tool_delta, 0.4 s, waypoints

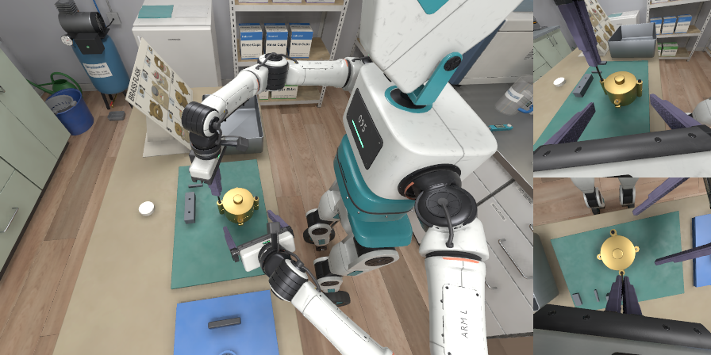R -121 592 394, 0 100 0, -19 0 -98, 5. L -24 649 318, -34 57 75, 91 1 41, 128. Base. Camera 1615, 3 80 60, 100 -4 0

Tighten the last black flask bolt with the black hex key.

R500500502500499405495 L500500500 B500500500
